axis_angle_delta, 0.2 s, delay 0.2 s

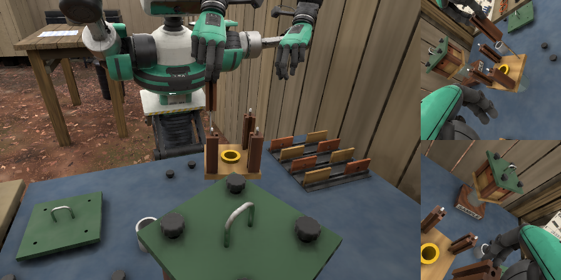R 475 15 332, -5 -14 -99, 96 -29 -1, 23, tips 15 27 124, 24 65 125, 7 66 125, -10 43 56, -22 42 51. L 405 278 295, 13 7 -99, -54 84 -1, 44, tips 15 -17 124, 24 -76 125, 6 -76 125, -10 -40 66, -21 -39 59. Base. Camera 1057 -170 513, -82 26 -51, 30 95 0

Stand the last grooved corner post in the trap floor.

right position: 0.0 0.0 -1.0; gripper: 0.9; thumb: 0.0 1.2 -0.3; index: -0.1 -0.6 -0.2; middle: 0.0 -0.6 -0.2; ring: 0.0 0.0 0.0; little: 0.0 0.0 0.0
left position: 0.0 0.0 0.0; gripper: 4.4; thumb: 0.1 0.1 0.0; middle: 0.0 0.0 0.0; ring: 0.0 0.0 0.1; little: 0.0 0.0 0.0
base: 0.0 0.0 0.0
